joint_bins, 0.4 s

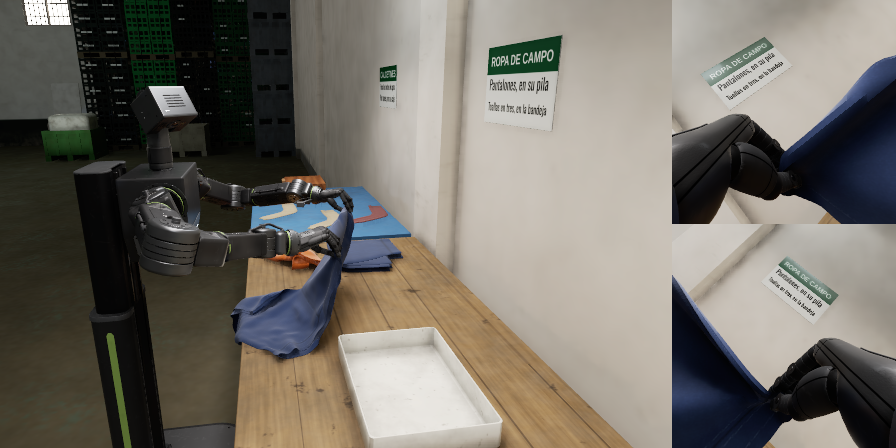R joints 110 79 -127 139 -15 -45 103, 502 -215 1061, 68 18 -71, 68 18 71, 0, tips 11 33 105, 19 41 105, 4 44 106, -11 38 103, -23 40 92. L joints 43 58 -43 110 31 -25 38, 617 202 1061, 64 -30 -71, -64 30 -71, 0, tips 14 -30 105, 18 -42 105, 4 -42 106, -10 -39 102, -23 -40 91. Torso joints 726. Base. Camera 333 -1363 1470, 14 95 -28, 99 -15 -1

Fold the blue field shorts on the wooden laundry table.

126 125 129 124 126 129 131 0 128 128 128 128 128 128 128 128 128 128 128 128 128 128 128 128 126 127 125 128 130 127 0 128 128 128 128 128 128 128 128 128 128 128 128 128 128 128 128 128 128 128
